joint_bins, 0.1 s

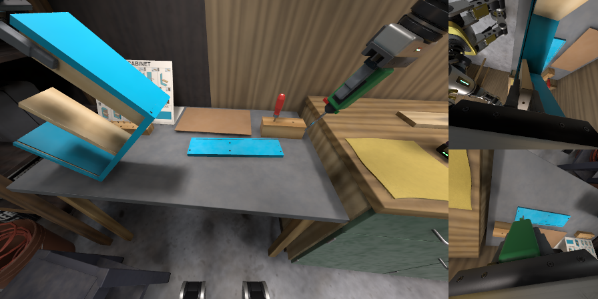R joints 102 62 -72 95 102 -97 11, 470 -291 314, 25 24 -94, -45 89 11, 42. L joints 111 62 -80 70 -44 108 115, 437 314 390, -4 -69 -73, 100 -6 0, 16. Torso joints 384. Base. Head 0 44. Camera 123 1 460, 72 0 -70, 0 -100 0

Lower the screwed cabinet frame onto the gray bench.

128 128 128 128 128 128 128 73 131 128 120 144 124 117 135 0 128 128 128 128 128 128
